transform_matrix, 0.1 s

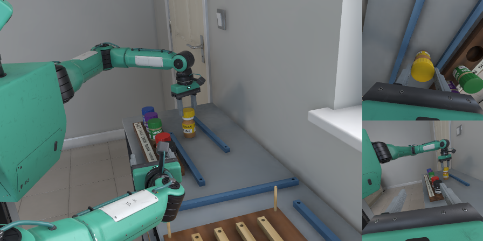R 444 20 200, -37 93 -1, 93 37 0, 84. L 452 562 115, 0 1 -100, -73 -68 -1, 52. Base. Camera 698 -781 639, -19 91 -38, 98 17 -9
right matrix: 0.000 0.928 -0.373 0.444 0.011 0.373 0.928 0.020 1.000 -0.004 -0.010 0.200; gripper: 0.084
left matrix: 0.681 -0.732 0.002 0.452 -0.732 -0.681 0.013 0.562 -0.008 -0.011 -1.000 0.115; gripper: 0.052
base: 0.000 0.000 0.000

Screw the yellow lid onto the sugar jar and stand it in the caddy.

right matrix: 0.000 0.928 -0.373 0.445 0.010 0.373 0.928 0.020 1.000 -0.004 -0.009 0.200
left matrix: 0.778 -0.629 -0.001 0.452 -0.629 -0.778 0.012 0.562 -0.008 -0.009 -1.000 0.107; gripper: 0.043
